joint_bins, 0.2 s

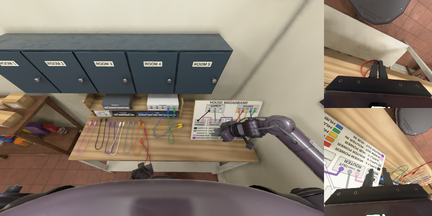R joints -22 62 12 118 -66 -15 56, 402 -309 184, 33 32 -89, -70 72 1, 25. L joints -1 37 -81 111 55 -71 49, 243 112 16, 32 11 -94, -33 94 0, 4. Torso joints 786. Base. Head 0 52. Camera 128 -2 770, 61 0 -79, 0 -100 0

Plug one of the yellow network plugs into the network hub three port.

128 128 128 128 128 128 128 58 129 128 127 128 129 127 128 55 128 128 128 128 128 128
